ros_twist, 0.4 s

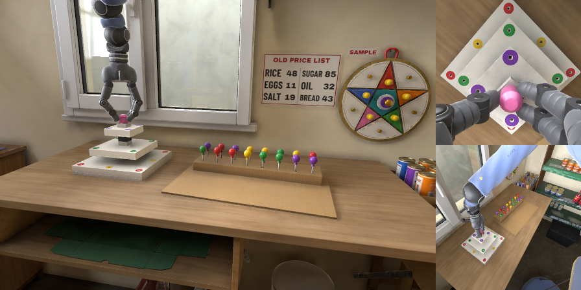R 771 3 1034, 0 1 -100, 62 -79 -1, 19, tips 0 -20 176, 15 20 177, -15 21 177. Base. Camera -104 -498 1196, 95 18 -26, 19 -98 2

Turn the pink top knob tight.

twist: {linear: {x: 0.004, y: 0.001, z: -0.001}, angular: {x: -0.02, y: 0.01, z: -1.93}}
gripper: {position: 0.004}
thumb: {thumb_x: 0.000, thumb_y: 0.014, thumb_z: -0.008}
index: {index_x: 0.000, index_y: -0.014, index_z: -0.003}
middle: {middle_x: 0.000, middle_y: -0.011, middle_z: -0.003}
cmd_vel: {linear: {x: 0.000, y: 0.000}, angular: {z: 0.000}}
